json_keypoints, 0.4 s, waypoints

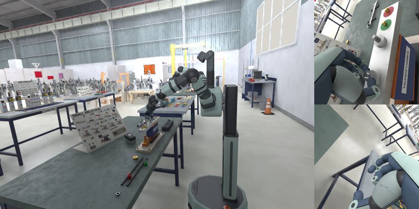R 510 -408 314, 0 0 -100, 98 -20 0, 26, tips 13 13 91, 13 66 91, 5 37 62, -8 34 55. L 483 352 164, 2 0 -100, -75 66 -1, 6, tips 15 -27 90, 16 -52 93, 6 -37 53, -9 -36 47. Base. Camera 50 1452 518, 31 -93 -19, -95 -31 -6
{"right": {"points": [509.4, -407.4, 434.3, 487.3, -403.2, 314.2, 532.2, -412.3, 314.3], "thumb": [13.1, 12.8, 90.6], "index": [13.2, 65.8, 91.1], "middle": [5.2, 36.6, 62.1], "ring": [-8.4, 33.8, 55.5]}, "left": {"points": [481.6, 352.8, 283.9, 473.7, 360.8, 163.7, 493.0, 343.9, 164.1], "thumb": [15.3, -26.6, 90.3], "index": [15.8, -52.3, 92.7], "middle": [5.6, -37.5, 53.3], "ring": [-8.7, -35.6, 47.0]}, "base": [0.0, 0.0, 0.000]}

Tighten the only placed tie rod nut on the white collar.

{"right": {"points": [509.4, -407.4, 434.3, 487.3, -403.2, 314.2, 532.3, -412.3, 314.3], "thumb": [12.7, 12.5, 90.6], "index": [12.7, 65.9, 92.0], "middle": [5.2, 37.0, 62.0], "ring": [-8.4, 33.8, 55.6]}, "left": {"points": [480.6, 352.2, 283.9, 481.5, 361.7, 163.9, 481.5, 341.7, 163.9], "thumb": [15.9, -39.6, 83.7], "index": [17.9, -36.9, 83.4], "middle": [5.6, -37.0, 53.6], "ring": [-8.7, -35.6, 46.9]}, "base": [0.2, -0.4, 0.001]}
